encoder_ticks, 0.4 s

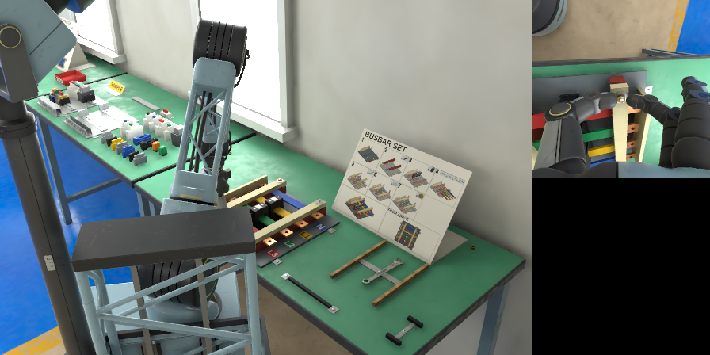R joints 28 34 22 117 -13 21 -29, 674 -71 70, 18 10 -98, 85 49 20, 13, tips 0 -18 158, 30 105 171, 0 18 161, -30 104 172. Torso joints 481. Base. Camera -882 -93 1066, 86 -9 -49, -13 -99 -4
2361,2439,2293,3385,1901,2290,1723,13,0,-18,158,30,105,171,0,18,161,-30,104,172,481,0,0,2048

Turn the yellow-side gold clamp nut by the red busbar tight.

2516,2517,2474,3325,1799,2424,1341,11,0,-19,158,30,124,157,0,16,160,-30,125,157,481,0,0,2048
